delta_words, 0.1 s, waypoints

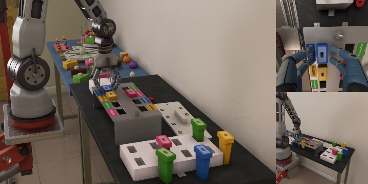R -139 582 1639, 0 100 0, 95 0 31, 43, tips 18 -29 146, 18 30 147, -18 30 147, -18 -29 147. Camera 698, 0 35 94, 100 1 0

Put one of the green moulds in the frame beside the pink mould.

R right 13 up 32 near 13 tipnear 1 cw 1 open 1t500500500i500500500m500501500r500500500
